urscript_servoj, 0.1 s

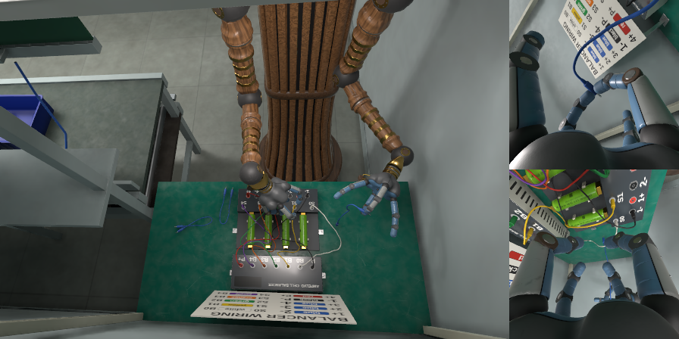R joints -52 1 47 111 26 -98 -103, 573 -62 224, 16 47 -87, -46 82 35, 60, tips 0 -40 179, 40 0 179, 0 40 179, -40 0 179. L joints 42 -16 -14 106 86 -63 -84, 625 210 318, 82 -57 0, -5 -7 -100, 4, tips 0 13 161, 116 0 177, 0 -11 160, -116 0 177. Torso joints 623. Base. Camera 934 -63 1466, -39 -11 -92, -4 99 -10
servoj([-0.9085, 0.0185, 0.8137, 1.9442, 0.4574, -1.7053, -1.7987]) # right
rq_move(177) # right
set_thumb([0.000, -0.040, 0.179]) # right
set_index([0.040, 0.000, 0.179]) # right
set_middle([0.000, 0.040, 0.179]) # right
set_ring([-0.040, 0.000, 0.179]) # right
servoj([0.7317, -0.2757, -0.2475, 1.8451, 1.4992, -1.1011, -1.4744]) # left
rq_move(249) # left
set_thumb([0.000, 0.013, 0.161]) # left
set_index([0.116, 0.000, 0.177]) # left
set_middle([0.000, -0.011, 0.160]) # left
set_ring([-0.116, 0.000, 0.177]) # left
set_torso([0.623])
set_base([0.000, 0.000, 0.0000])

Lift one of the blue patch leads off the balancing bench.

servoj([-0.9747, -0.0420, 0.7284, 1.9724, 0.4117, -1.5799, -1.5587]) # right
servoj([0.7245, -0.2783, -0.2432, 1.8986, 1.4776, -1.1040, -1.4191]) # left
rq_move(255) # left
set_thumb([0.000, 0.002, 0.153]) # left
set_middle([0.000, 0.005, 0.147]) # left
set_base([0.000, 0.000, 0.0005])
